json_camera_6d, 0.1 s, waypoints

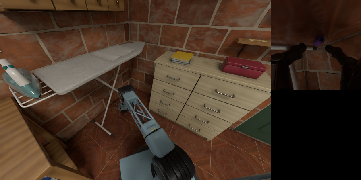R -189 251 1389, -17 4 98, -98 -10 -16, 49, tips 0 -37 176, 30 125 157, 0 35 178, -30 125 157. Base. Head -15 41. Camera 1174, 0 -76 -65
{"arm": {"position": [-0.189, 0.251, 1.389], "rotation": [-0.092, 0.994, -0.056, -0.981, -0.100, -0.165], "gripper": 0.049, "thumb": [0.000, -0.037, 0.176], "index": [0.030, 0.125, 0.157], "middle": [0.000, 0.035, 0.178], "ring": [-0.030, 0.125, 0.157]}, "base": [0.000, 0.000, 0.000], "head": [-0.268, 0.708]}

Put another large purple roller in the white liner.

{"arm": {"position": [-0.204, 0.237, 1.418], "rotation": [-0.085, 0.995, -0.055, -0.981, -0.093, -0.172], "gripper": 0.049, "thumb": [0.000, -0.038, 0.176], "index": [0.030, 0.125, 0.157], "middle": [0.000, 0.034, 0.178], "ring": [-0.030, 0.125, 0.156]}, "base": [0.000, 0.000, 0.000], "head": [-0.262, 0.710]}
